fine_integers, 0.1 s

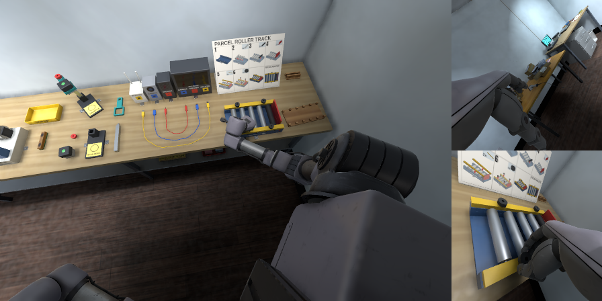R 341 -504 78, 0 0 -100, -16 -99 0, 22, tips 15 27 125, 22 63 125, 5 65 126, -12 43 56, -28 40 51. L 436 495 297, -26 37 -89, 11 -91 -41, 96, tips 15 12 123, 26 -105 124, 5 -106 125, -16 -106 122, -40 -102 103. Base. Head -60 68. Camera 189 -49 924, 19 -32 -93, -87 -50 0
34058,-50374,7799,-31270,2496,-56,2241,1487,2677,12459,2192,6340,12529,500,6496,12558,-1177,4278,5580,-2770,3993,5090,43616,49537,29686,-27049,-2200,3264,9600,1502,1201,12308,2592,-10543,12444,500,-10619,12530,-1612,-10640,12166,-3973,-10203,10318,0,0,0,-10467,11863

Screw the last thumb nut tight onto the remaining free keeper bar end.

33854,-50509,7796,-29736,10161,28,739,1513,3906,12212,2196,5899,12383,500,5894,12345,-1157,4197,5653,-2738,3965,5139,43575,49530,29664,-27056,-2205,3279,9600,1500,1194,12310,2592,-10539,12445,500,-10616,12531,-1612,-10639,12166,-3972,-10202,10319,-3,6,1,-10464,11863
